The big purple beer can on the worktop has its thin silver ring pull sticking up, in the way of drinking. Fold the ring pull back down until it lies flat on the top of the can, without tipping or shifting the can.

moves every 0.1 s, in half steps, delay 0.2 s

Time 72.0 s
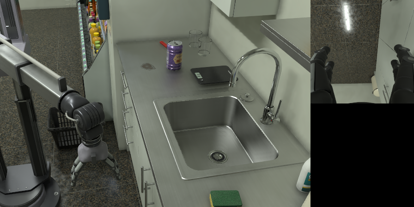C534 R456713461500600500598500521126t518426647i518574647m482574647r482426647e439652479

hold
R500494500
R500482500e500482500
R500464500e500466500
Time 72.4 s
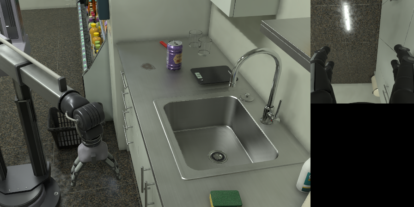C534 R456713461500600500598500521126t518426647i518574647m482574647r482426647e439652479

R500450500e500456500
R500440500e500452500
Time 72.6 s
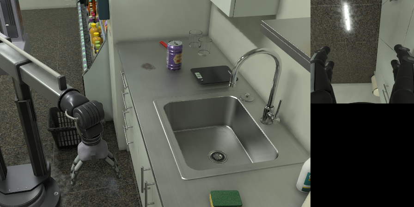C534 R456711461500600500598500521126t518426647i518574647m482574647r482426647e439650479

R500440500e500452500
R500444500e500454500
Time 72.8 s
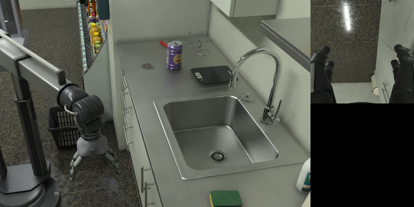C534 R456707461500600500598500521126t518426647i518574647m482574647r482426647e439645479

R500450500e500454500
R500466500e500466500
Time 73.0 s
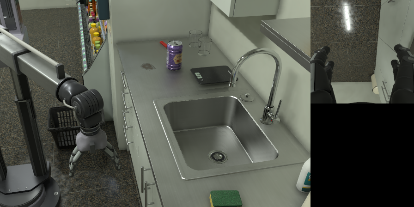C534 R456701461500600500598500521126t518426647i518574647m482574647r482426647e439640479

hold
hold
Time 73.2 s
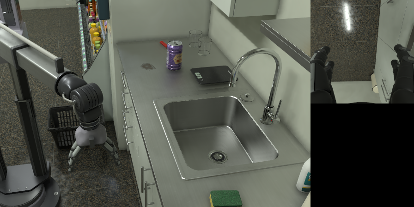C534 R456697461500600500598500521126t518426647i518574647m482574647r482426647e439635479

hold
hold
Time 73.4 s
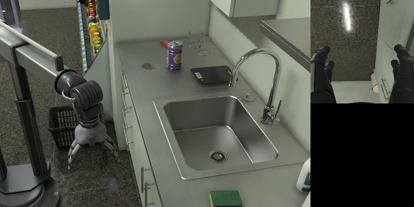C534 R456695461500600500598500521126t518426647i518574647m482574647r482426647e439633479

hold
Rt500506503i500497501m500497501r500503501
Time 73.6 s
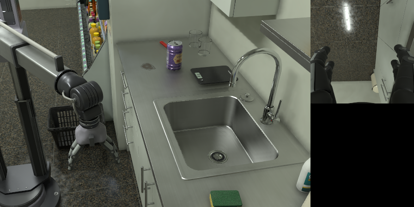C534 R456695461500600500598500521126t518426647i518574647m482574647r482426647e439634479

Rt500534510i500484506m500484506r500516506
Rt500566508i500462510m500462510r500538510
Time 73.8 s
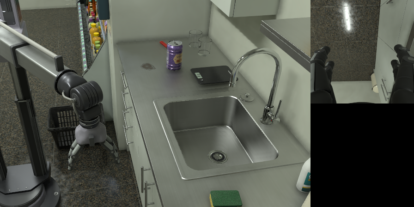C534 R456695461500600500598500521126t518426647i518574647m482574647r482426647e439634479

Rt500588491i500450508m500450508r500550508
Rt500581474i500455504m500455504r500545504
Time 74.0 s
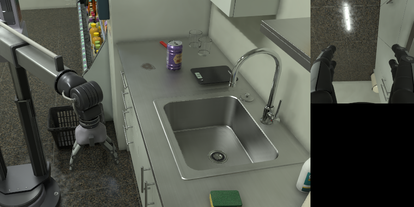C534 R456695461500600500598500521102t518447654i518565650m482565650r482435650e439634479

hold
Ri500484499
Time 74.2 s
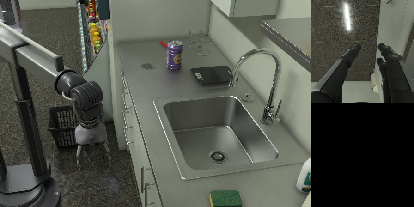C534 R456695461500600500598500521035t518491656i518542656m482542656r482458656e439634479

Rt499509494i500486499m500493498r500507498
Rt495503496i500472491m500489492r500511492
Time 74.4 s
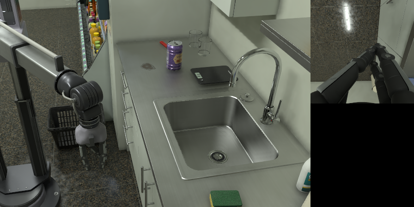C534 R456695461500600500598500521000t518525643i518535658m482517657r482483657e439634479

Rt489490501i500472475m500492475r500508475
Rt486482502i500477458m500496460r500504460
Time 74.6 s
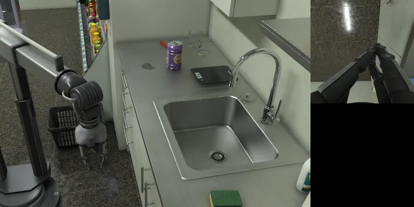C534 R456695461500600500598500521000t518525643i518535658m482514656r482486656e439634479

Rt488479503i500484460m500504460r500496460
Rt495488501i500493471m500504477r500496477
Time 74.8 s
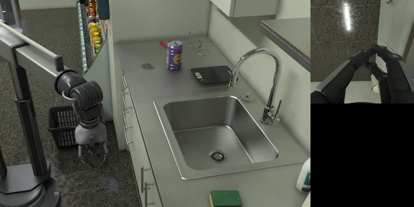C534 R456695461500600500598500521000t510518644i518523649m482506642r482494642e439634479

Rt496492500i500503488m500502488r500498488
Ri500504495m500503497r500497497
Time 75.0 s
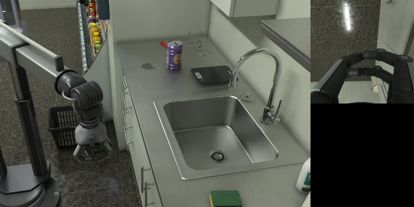C534 R456695461500600500598500521000t504506646i518509622m482507620r482493620e439634479

Ri500502497m500502498r500498498
R503500508499498498500
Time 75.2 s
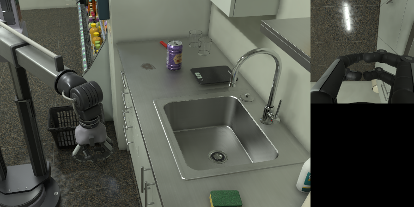C534 R456695461500600500598500521000t501500646i518510611m482509610r482491610e439634479

R509500523497498495500t500499501
R517498544493494493500
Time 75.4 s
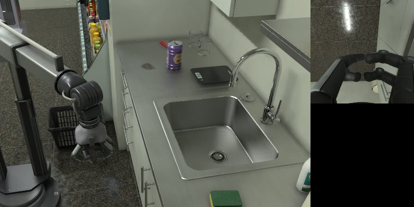C534 R456695461500600500598500521000t500499646i518512610m482511609r482489609e439634479

R524498564490492490500t500501501i500499499
R531496581488488487500t500502500
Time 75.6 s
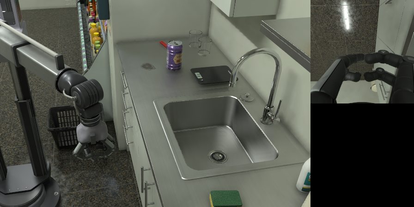C534 R458695464502600498598498522000t500498646i518512609m482511609r482489609e439634482

R537496596487484485500
R539494602486482483500
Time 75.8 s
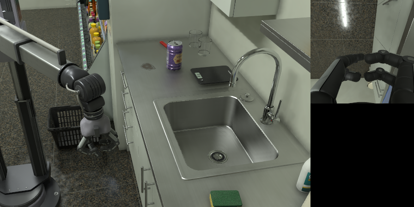C534 R461695472506600495597495526000t500498647i518511609m482511609r482489609e439634489

R540492607486482483500
R538490605486480483500
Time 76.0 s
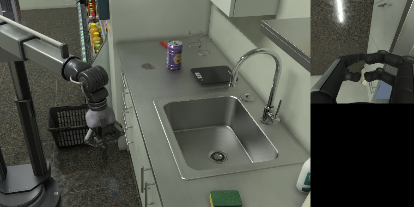C534 R464694479510599491595493530000t500500647i518511608m482511609r482489609e439634501

R540488607487478485500
R540488607488478484500
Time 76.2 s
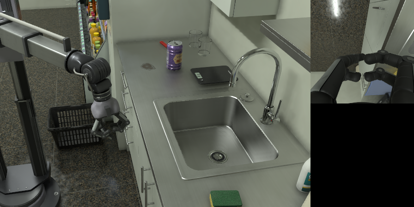C534 R469693492518597486592488538000t500500647i518511608m482511609r482489609e438634513

R538488605488478484500
R536486605488478484500
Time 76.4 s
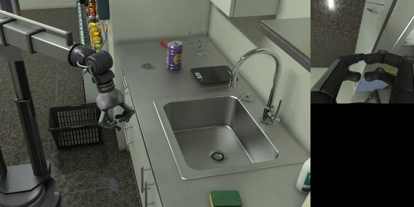C534 R474692504525595483587486546000t500500647i518511608m482511609r482489609e438634526

R535484608488476487500
R534484606488476487500
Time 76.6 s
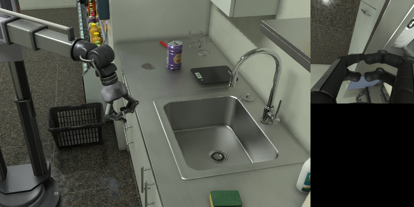C534 R478691514532593481583483554000t500500647i518511608m482511609r482489609e437634536

R536484605490474485500
R535486608490474485500
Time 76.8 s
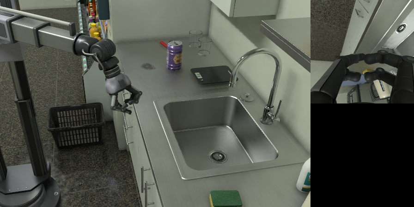C534 R482689525537590479577482561000t500500647i518511608m482511609r482489609e437634547

R532486607489476488500
R531484606489476488500
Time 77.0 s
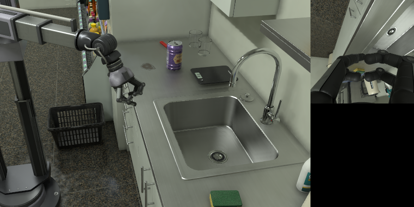C534 R485688534542588479572481567000t500500647i518511608m482511609r482489609e436633557

R531482606490474490500
R530482607492474489500
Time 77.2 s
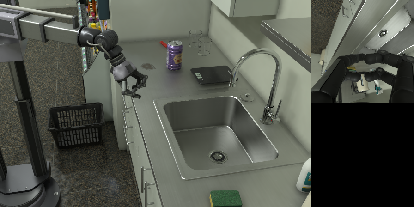C534 R490686548549585480563481575000t500500647i518511608m482511609r482489609e436634567

R529484609490474490500
R527486606490474490500
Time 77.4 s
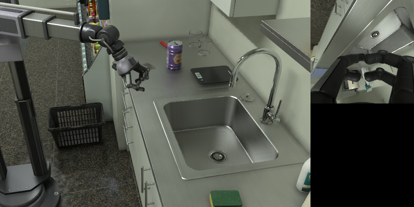C534 R493684559554582481555482582000t500500647i518511608m482511609r482489609e436634576

R527486606490474490500
R528486608492474489500
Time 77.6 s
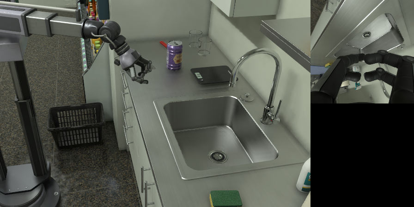C534 R496682570558579483547484587000t500500647i518511608m482511609r482489609e436633585

R527486606492476489500
R525486610491476491500
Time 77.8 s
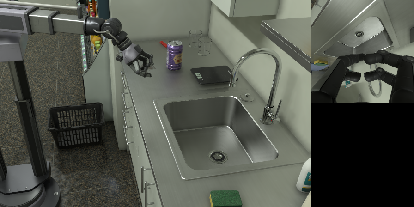C534 R499681582563577486538486591000t500500647i518511608m482511609r482489609e436633593

R524486609491476491500
R522488607491476491500
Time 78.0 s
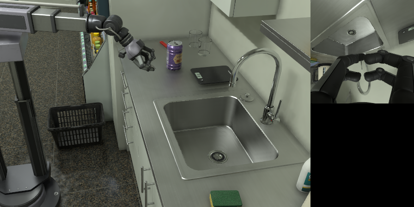C534 R502679593567574489529487595000t500500647i518511608m482511609r482489609e437634601

R524488609494476492500
R522490610494476492500
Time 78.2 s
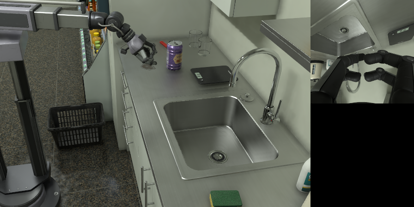C534 R505677604569572493521490597000t500500647i518511608m482511609r482489609e437633609

R522488610494478492500
R521490608494478495500
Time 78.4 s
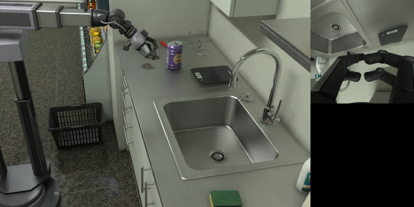C534 R508676616572570497512492599000t500500647i518511608m482511609r482489609e438634617

R522490610494478495500
R521492608497480495500
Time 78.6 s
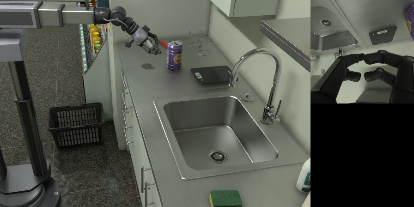C534 R510675627574568501504494600000t500500647i518511608m482511609r482489609e439634625

R519494609497482495500
R520496611497482495500
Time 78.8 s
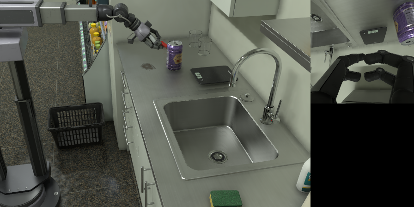C534 R512674639574567505497497600000t500500647i518511608m482511609r482489609e441633632

R520496611497482495500
R518496605498484497500
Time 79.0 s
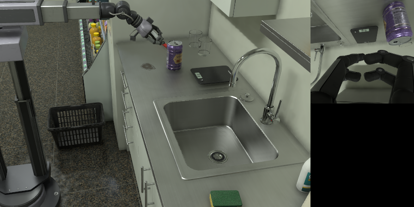C534 R514674650575566508490498600000t500500647i518511608m482511609r482489609e443633640

R515498590499486498500
R514498574500488500500
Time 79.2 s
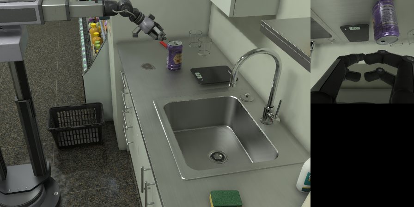C534 R517673662575565512484500599000t500500647i518511608m482511609r482489609e445634648

R512498558502492499500
R507498541502494499500
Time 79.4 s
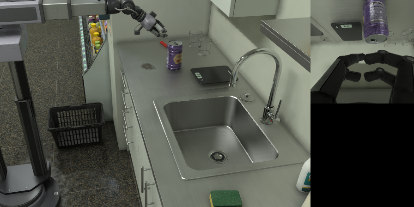C534 R518673671575564515480500598000t500500647i518511608m482511609r482489609e447634655

R504500527
R502500516500498500500
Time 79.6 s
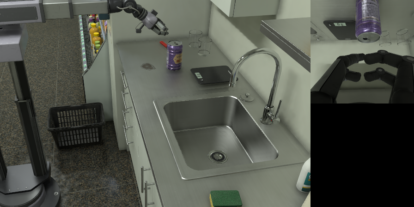C534 R520673677575564517477500597000t500500647i518511608m482511609r482489609e449634660

hold
hold
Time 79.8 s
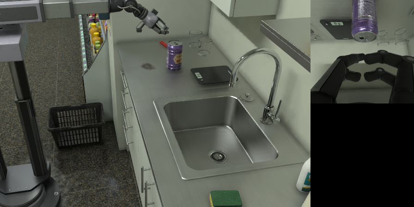C534 R520673679575564518476500597000t500500647i518511608m482511609r482489609e450634662

hold
R514510502499500506500
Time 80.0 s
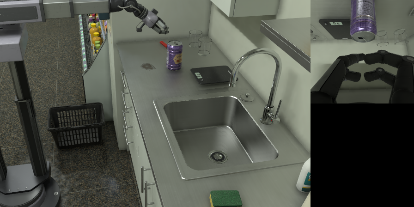C534 R520673680575564518476500597000t500500647i518511608m482511609r482489609e450634662

R532522507498500514500
R549534509495500523500
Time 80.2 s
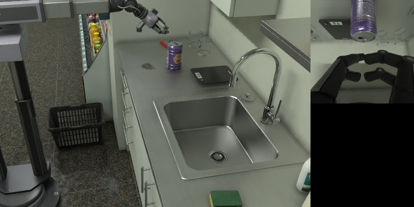C534 R520673680574564518476500597000t500500647i518511608m482511609r482489609e450634662

R554542510493500527500
R548540512491500529500
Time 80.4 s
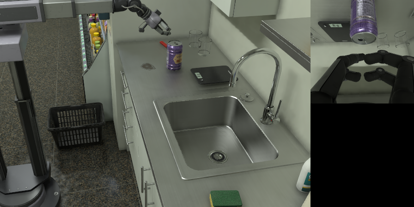C534 R524676680570569518476500597000t500500647i518511608m482511609r482489609e454634663

R537534510493500527500
R517526510495500521500
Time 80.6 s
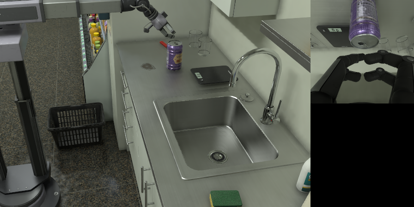C534 R528679681565574516476500597000t500500647i518511608m482511609r482489609e464634665

R503518510496498515500
R492512513497498510500
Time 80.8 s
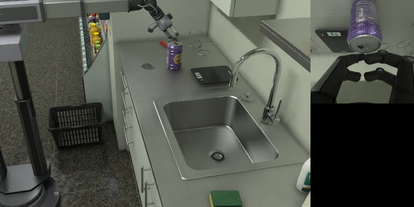C534 R533684682556582514476500597000t500500647i518511608m482511609r482489609e473633668

R488508514499498508500
R485508513499498508500
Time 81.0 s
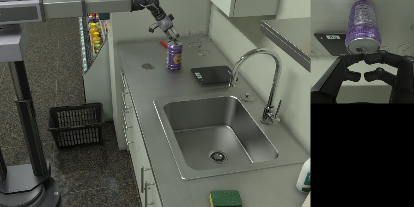C534 R532686684552585513475500597000t500500647i518511608m482511609r482489609e476634669

R487510512497498510500
R493508505497500510500
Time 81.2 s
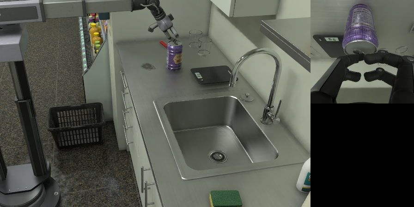C534 R531687685549586513475500597000t500500647i518511608m482511609r482489609e476634671

R502508499497500510500
R502506496
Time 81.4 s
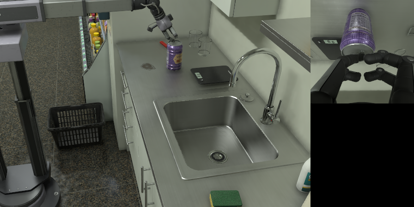C534 R529688686546588512474500597000t500500647i518511608m482511609r482489609e476634672

R502506499500500503500
hold
